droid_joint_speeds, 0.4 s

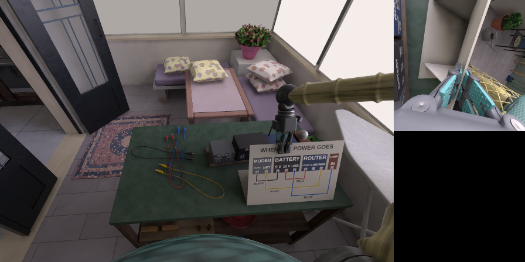R joints 132 64 23 108 117 84 -57, 535 -487 242, -49 5 -87, -86 13 49, 3. Torso joints 760. Base. Head -12 45. Camera 130 -18 851, 69 -15 -71, -21 -98 0

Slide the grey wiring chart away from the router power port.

[0.09, 0.08, -0.05, 0.12, -0.07, 0.02, 0.02, 1.00, 0.000, 0.000, 0.000, 0.000, 0.00, 0.00]
